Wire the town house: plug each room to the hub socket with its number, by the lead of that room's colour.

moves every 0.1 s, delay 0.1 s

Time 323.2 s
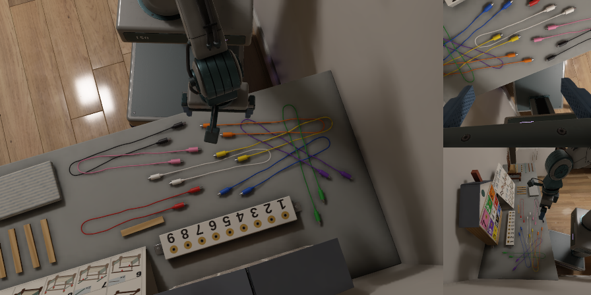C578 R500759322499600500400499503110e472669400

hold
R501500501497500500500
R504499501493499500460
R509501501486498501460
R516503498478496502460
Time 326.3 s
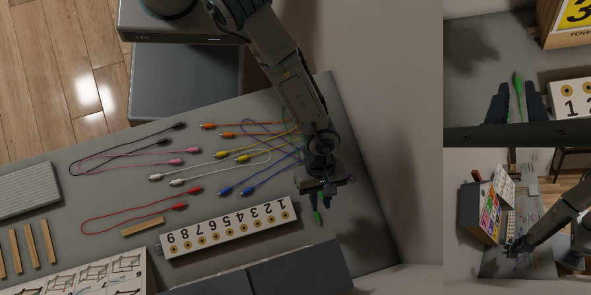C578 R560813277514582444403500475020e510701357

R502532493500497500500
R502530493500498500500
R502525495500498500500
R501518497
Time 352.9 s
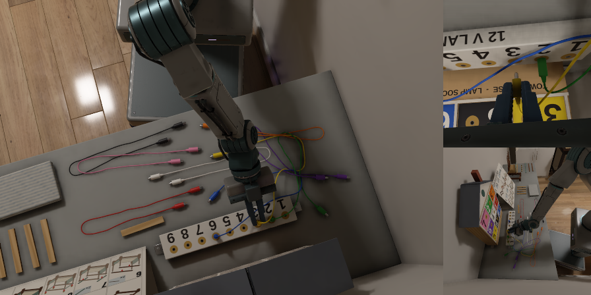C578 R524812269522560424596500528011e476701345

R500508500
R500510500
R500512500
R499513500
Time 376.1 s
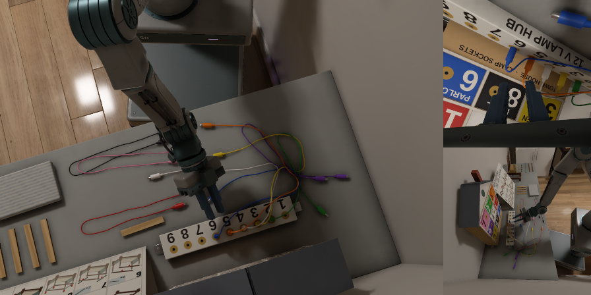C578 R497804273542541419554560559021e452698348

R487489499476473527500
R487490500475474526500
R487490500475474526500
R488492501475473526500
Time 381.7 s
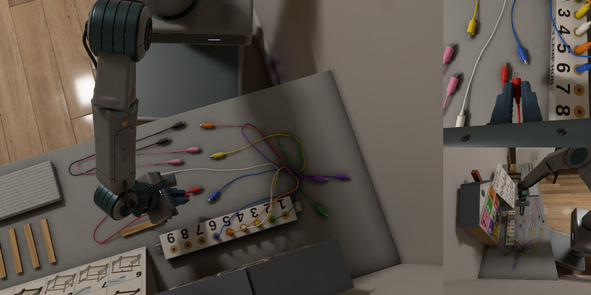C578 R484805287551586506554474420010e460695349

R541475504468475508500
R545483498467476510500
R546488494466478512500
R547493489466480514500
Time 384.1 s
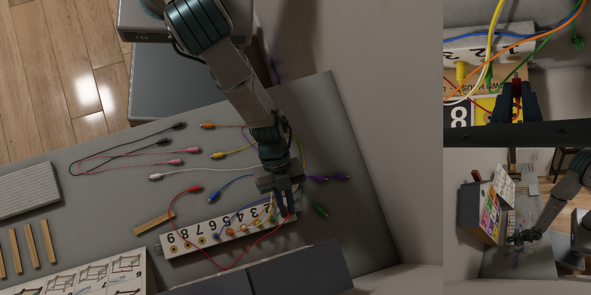C578 R541812274524556421596500529011e492702347

hold
hold
hold
hold
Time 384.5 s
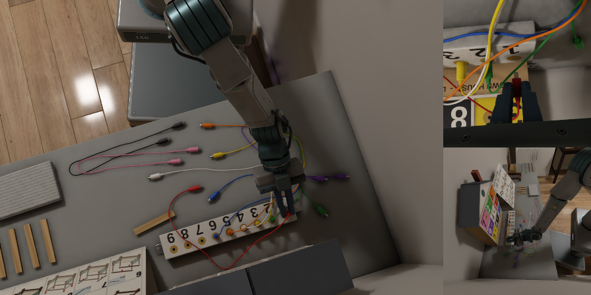C578 R541812274524556421596500528011e492702347

hold
hold
R500500500
hold
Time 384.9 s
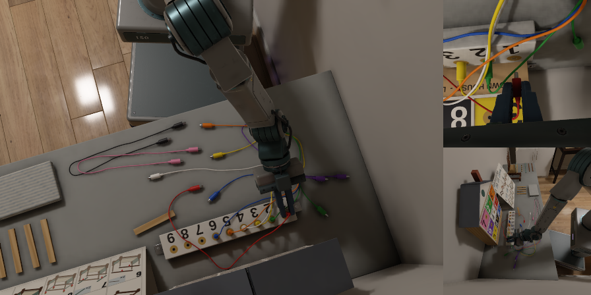C578 R541812274524556421596500528011e492702347

hold
hold
hold
hold
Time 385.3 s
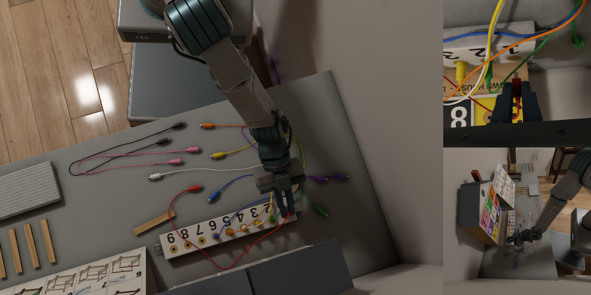C578 R541812274524556421596500528011e492702347

hold
hold
hold
hold
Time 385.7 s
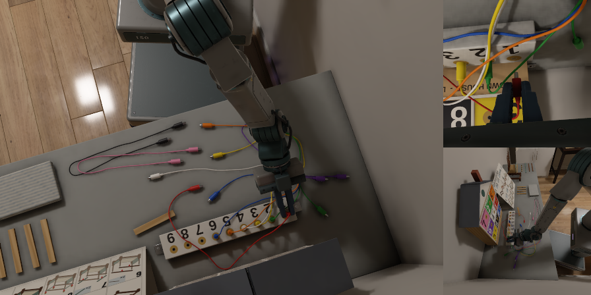C578 R541812274524556421596500528011e492702347

hold
hold
hold
hold
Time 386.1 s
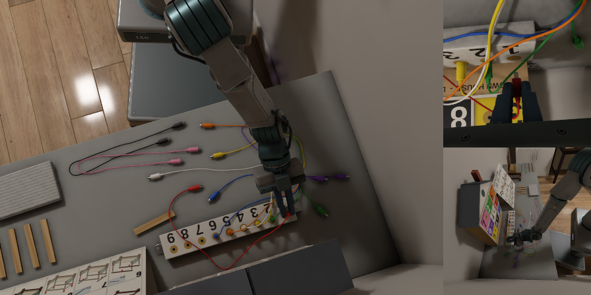C578 R541812274524556421596500528011e492702347

hold
hold
hold
hold
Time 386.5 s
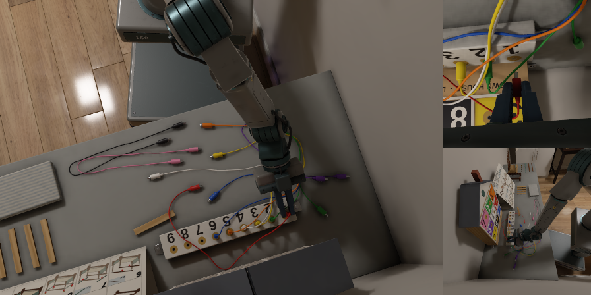C578 R541812274524556421596500528011e492702347

hold
hold
R499503500
R499506501
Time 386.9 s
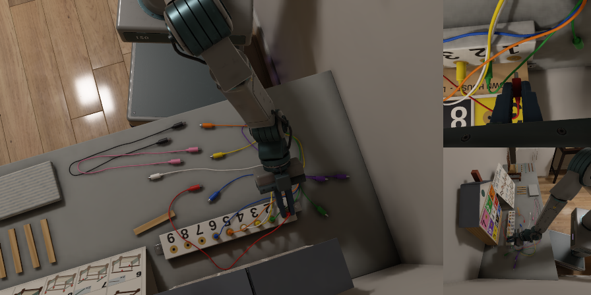C578 R541812274524556421596500528011e492702347

R499507501
R499507501
R499507501
R500507500
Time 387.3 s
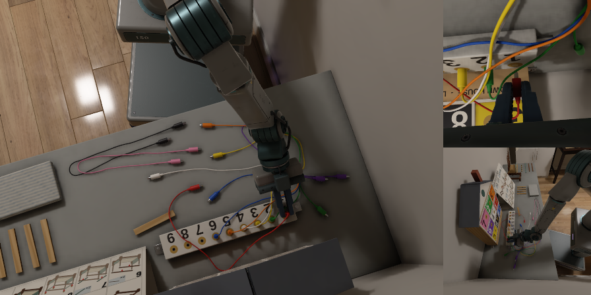C578 R541815275524556421596500528011e492704345

R500509500
R500511500
R500513500
R500516500
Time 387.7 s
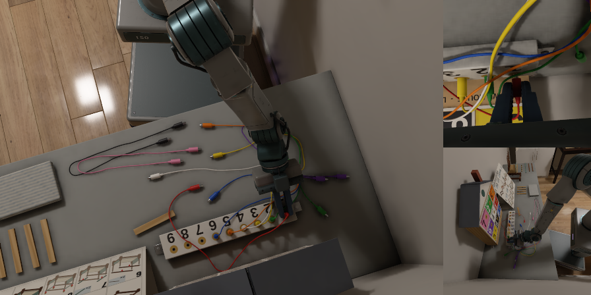C578 R541818275524555420596500528011e492707343

R500516500
hold
R500509500503500501500
R500505500
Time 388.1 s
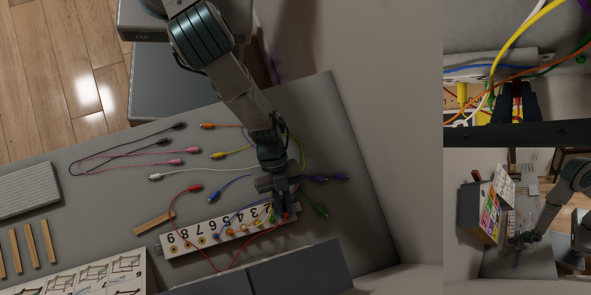C578 R541819275524553419596500528011e493708342

R500501500
R500498500
R500497500
hold
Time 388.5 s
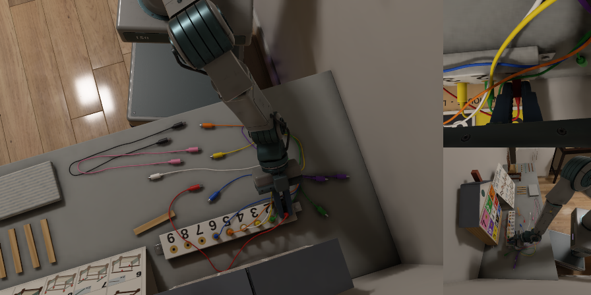C578 R541819275523556421596500528011e493707343

hold
R500498500499500500510
R500499500
hold
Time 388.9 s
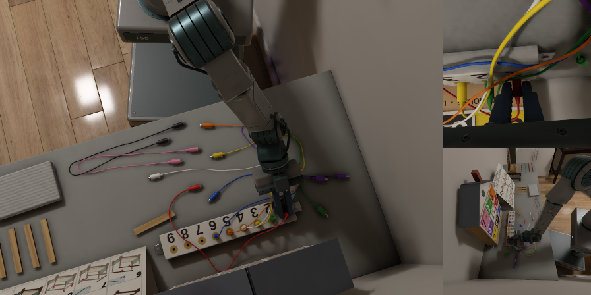C578 R541818274523556420596500528021e493707344

hold
hold
hold
R499498504
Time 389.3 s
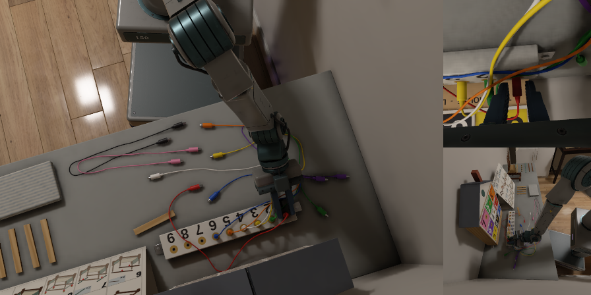C578 R541818275523556420596500528021e493707343

R497495507
R495491512501500499500
R492488516502501498500
R487485520507504496500
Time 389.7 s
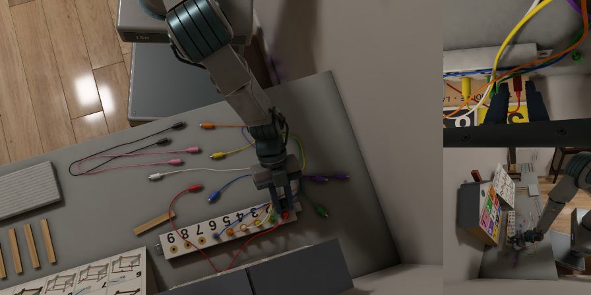C578 R539815279524557421596499528021e491703346

R480484521512507493500
R470485519519512489500
R462488518524516486500
R455489517527520482500
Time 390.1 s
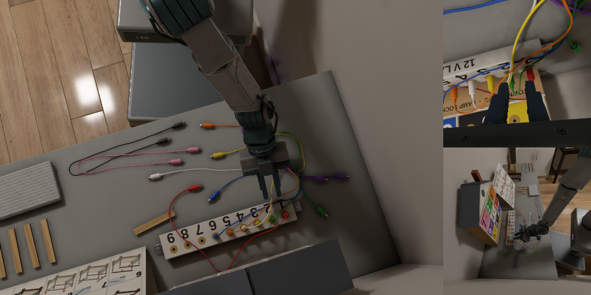C578 R526809288521574436597477506021e480691355

R450490516529522480500
R447492516529524479500
R448492516528526479500
R449494516528527479500
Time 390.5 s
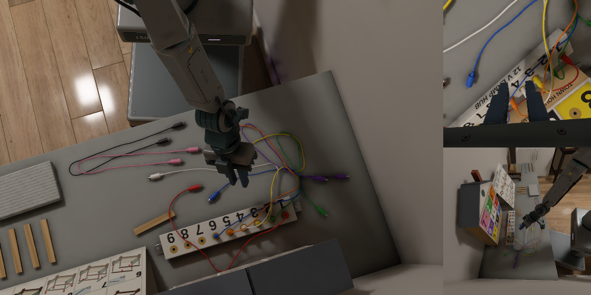C578 R505805295527587460580456459021e467683364

R450494516528527479500e493492514
R451495516528526480500e491497506
R451496517529526482500e488502498
R452496516530525483500
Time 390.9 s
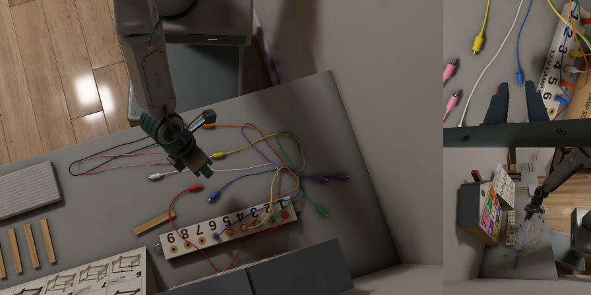C578 R485803302541590483545464418021e463681368

R453498517531524485500
R459503515528520487500
R467508513524516490500
R477513510518512493500
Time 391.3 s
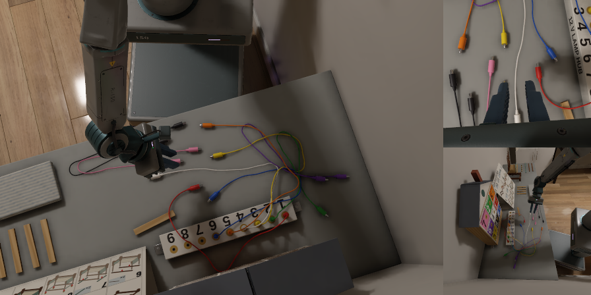C578 R471804308553585501518490402021e456686361

R486514507512508495500
R495513504506504498500
R500511502
hold
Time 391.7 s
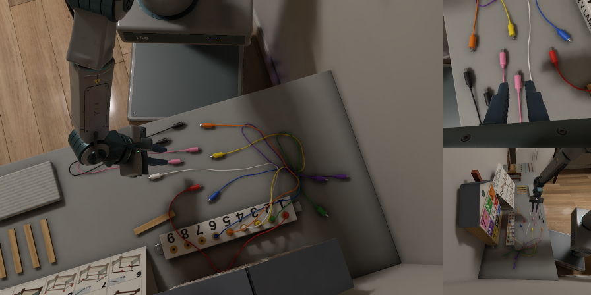C578 R467809310557582506510500401021e453690356

R501502500
hold
hold
R502505500
R503510501
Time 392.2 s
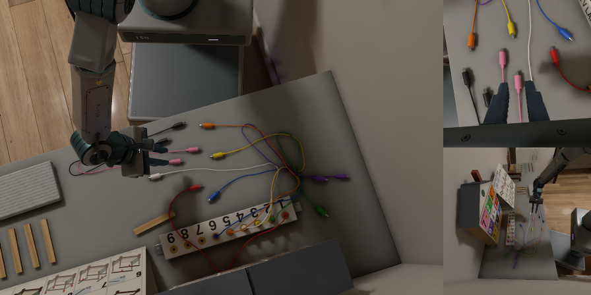C578 R468810310557582506510500401021e453691355

R506518501
R508524501
R508528501500501500500
R507526500
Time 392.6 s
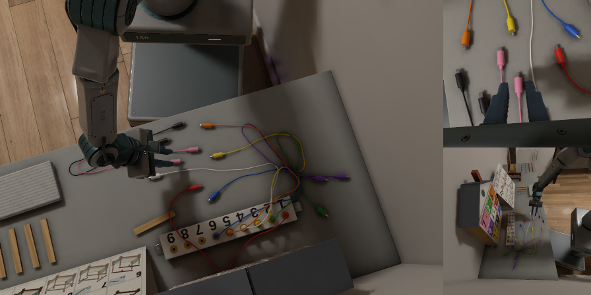C578 R470819310557582506510500400021e452695350

R505521500
R504515500
R501509500
R501505500e495503498
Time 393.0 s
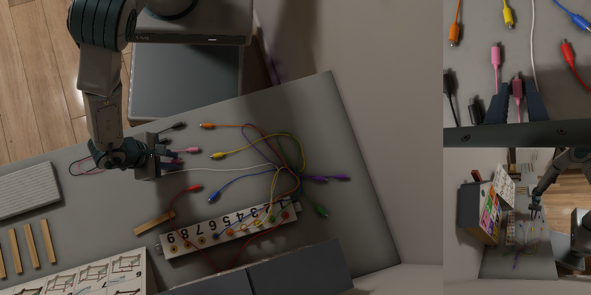C578 R472826310557582506509500400021e452700347

R500502500
hold
hold
R500501500500500500480
hold
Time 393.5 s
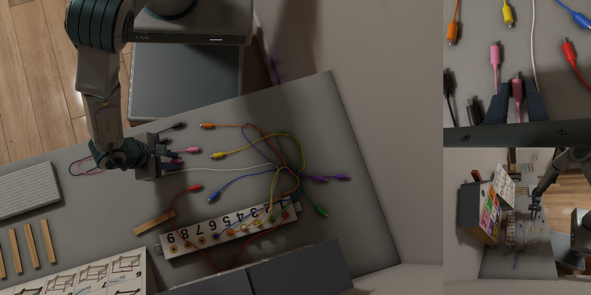C578 R472826310557582506509500400015e450700347

hold
hold
hold
hold
R500497500
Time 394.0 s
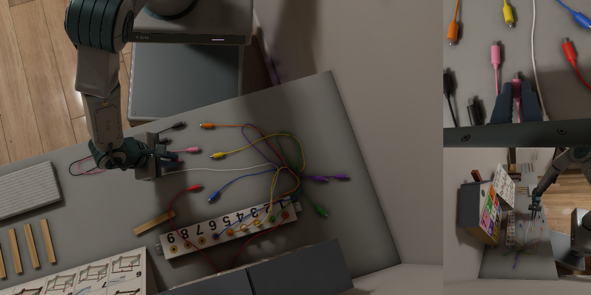C578 R472826310557582506509500400011e450700347

R500492499
R501483497497500500500
R502476493493500501500
R505468486485500502500
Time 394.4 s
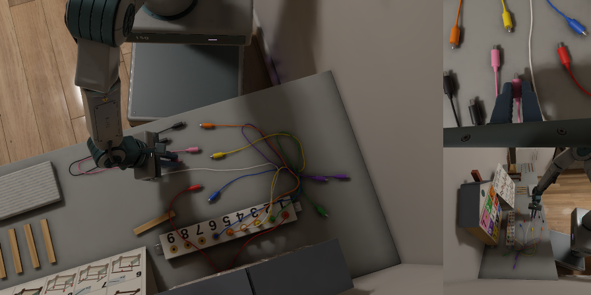C578 R472820309557582502509496401011e452695351

R508462477478499503500
R510460468470498505500
R512461463466497507500
R512466462466495510500
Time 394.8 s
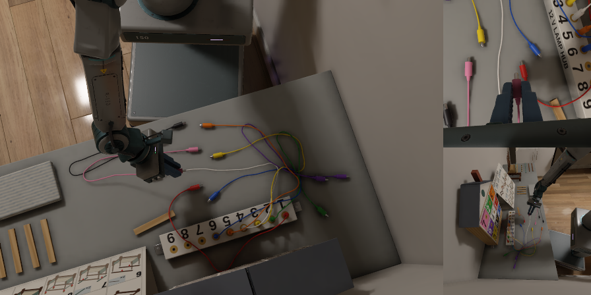C578 R476805297551581471514459410011e452684364

R512471463468492512500
R511477465471489516500
R511482468474486519500
R511487470476483522500
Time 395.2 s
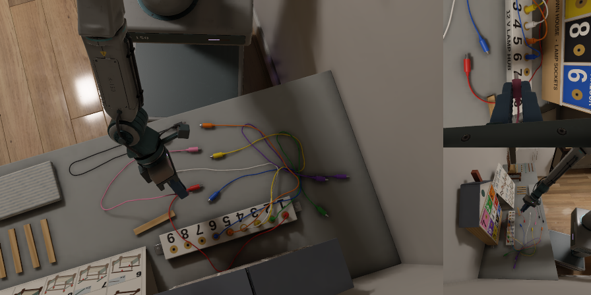C578 R481795282541573445537432437011e453682368

R511492471477481525500
R509497473478480528500
R509500476479478529500
R508505478480477531500
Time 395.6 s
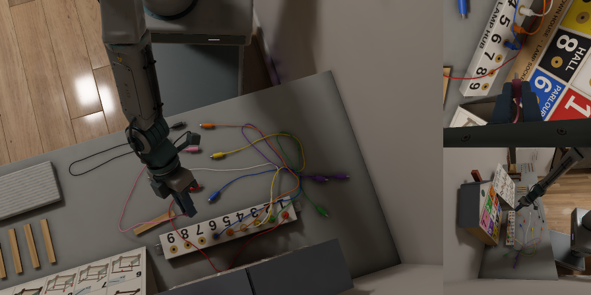C578 R485794270531568433579443479011e464683364

R508509479480477531500
R508513480480478531500
R507517482480480530500
R506522485483484526500
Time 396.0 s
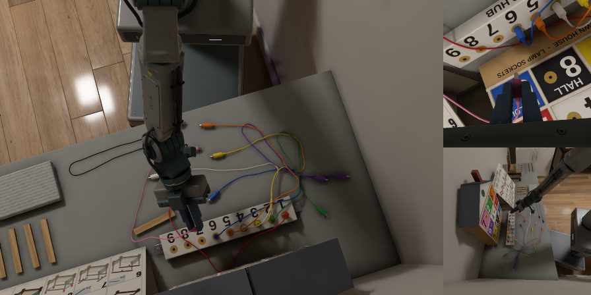C578 R488799263526561425596476513011e481690356

R505526488487487520500
R503527492492492513500
R501525496495496507500
R501519499498498503500
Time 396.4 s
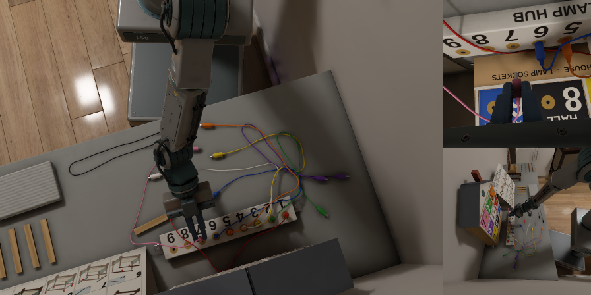C578 R489809259523556421596499528011e493701349

R500513500
R500507500
hold
hold
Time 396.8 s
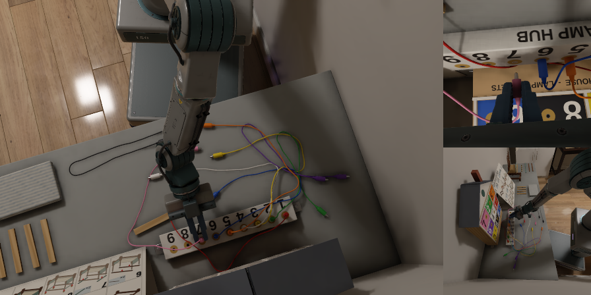C578 R489813259524556421596500528011e494704347

hold
R499501500
R499504500
R500507499
R500509499
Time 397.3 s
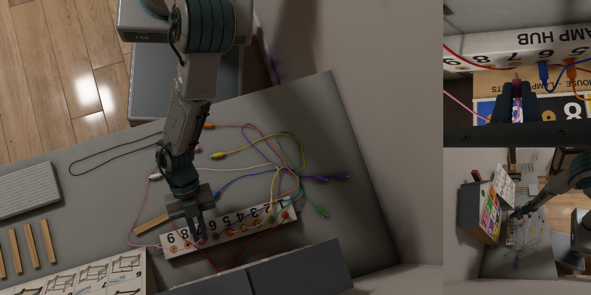C578 R489815259524556421596500528011e494705346

R500511500
R499512500
R500513500
R500515500
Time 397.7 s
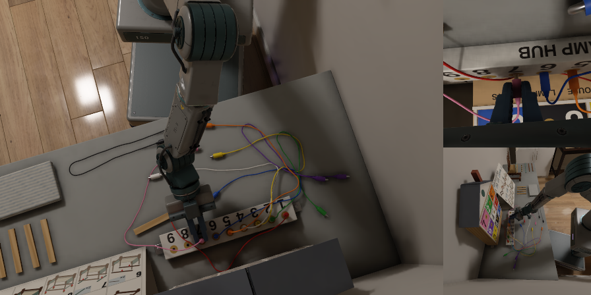C578 R489818259524555420596500528011e495708343

R500516500
R500513500
R500509500
R500505500
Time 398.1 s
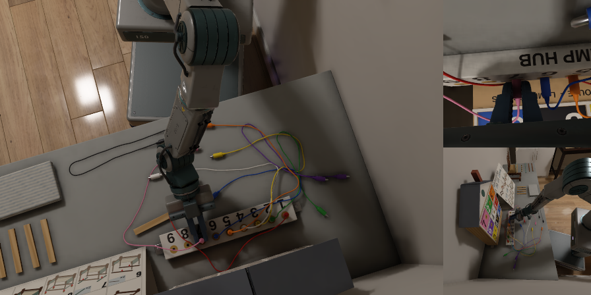C578 R489819259524553419596500528011e496710342

R500501500
R500497500
hold
hold
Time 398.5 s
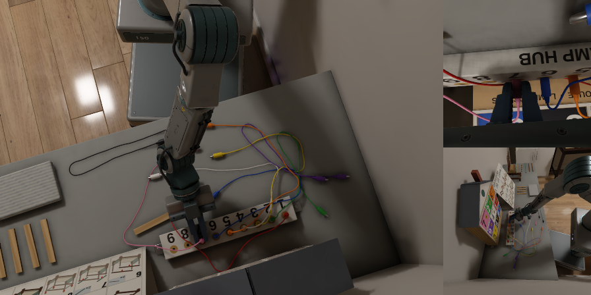C578 R489819259523557421596500528011e495708343

R500497500499500500510
R500498500
R500499501
hold
